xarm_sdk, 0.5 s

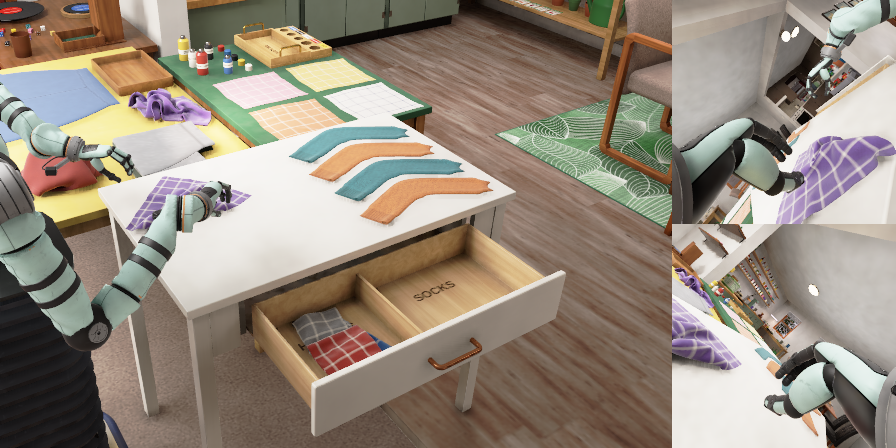R 528 -83 957, 47 33 -82, 67 47 58, 24, tips 13 21 105, 18 58 106, 3 57 105. L 390 193 946, 50 -35 -79, -65 46 -61, 25, tips 13 -20 104, 17 -58 106, 3 -57 105. Base. Camera -39 -1422 1853, 46 70 -55, 84 -54 2
right.set_servo_cartesian([528.5, -82.8, 956.7, 144.7, -0.3, 125.0])
right.set_gripper_position(251)
right.move_thumb(12.7, 21.0, 104.6)
right.move_index(17.8, 57.6, 105.6)
right.move_middle(3.2, 57.3, 105.4)
left.set_servo_cartesian([390.0, 193.0, 945.7, -142.5, 0.4, -125.1])
left.set_gripper_position(263)
left.move_thumb(13.1, -20.1, 104.3)
left.move_index(17.5, -57.9, 105.5)
left.move_middle(3.2, -57.5, 105.1)
base.move(0.0, 0.0, 0.0)

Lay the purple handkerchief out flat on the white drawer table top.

right.set_servo_cartesian([528.6, -76.5, 957.5, 144.8, -0.1, 125.1])
right.set_gripper_position(250)
right.move_thumb(12.7, 20.3, 104.5)
right.move_index(17.8, 58.0, 105.4)
right.move_middle(3.2, 57.8, 105.5)
left.set_servo_cartesian([390.1, 198.5, 944.3, -142.4, 0.2, -125.0])
left.move_thumb(13.0, -20.5, 104.2)
left.move_middle(3.5, -57.0, 105.3)
